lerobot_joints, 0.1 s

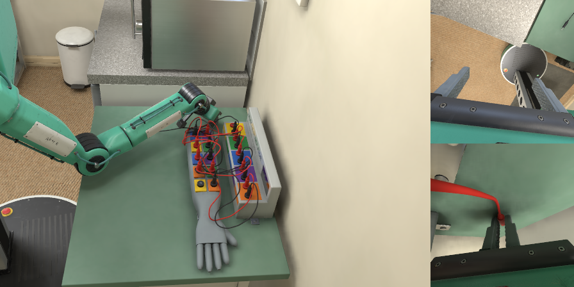R joints 33 -10 -19 70 10 -65 168, 751 26 16, 53 34 -78, -54 84 0, 10. L joints 117 77 -79 137 -57 110 -114, 321 329 411, 0 0 -100, 0 -100 0, 110. Torso joints 674. Camera 332 -1048 931, 28 69 -67, 95 -29 10
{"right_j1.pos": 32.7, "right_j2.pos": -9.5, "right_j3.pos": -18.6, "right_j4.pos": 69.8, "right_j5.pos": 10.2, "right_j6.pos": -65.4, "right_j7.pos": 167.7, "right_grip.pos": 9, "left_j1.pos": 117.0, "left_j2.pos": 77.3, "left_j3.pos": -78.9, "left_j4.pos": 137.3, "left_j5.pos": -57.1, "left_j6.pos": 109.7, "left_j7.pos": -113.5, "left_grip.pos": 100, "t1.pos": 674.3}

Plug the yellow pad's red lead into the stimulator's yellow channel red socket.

{"right_j1.pos": 34.2, "right_j2.pos": -9.4, "right_j3.pos": -18.7, "right_j4.pos": 69.4, "right_j5.pos": 11.5, "right_j6.pos": -68.6, "right_j7.pos": 166.1, "right_grip.pos": 0, "left_j1.pos": 117.0, "left_j2.pos": 77.3, "left_j3.pos": -78.9, "left_j4.pos": 137.3, "left_j5.pos": -57.1, "left_j6.pos": 109.6, "left_j7.pos": -113.5, "left_grip.pos": 100, "t1.pos": 674.4}
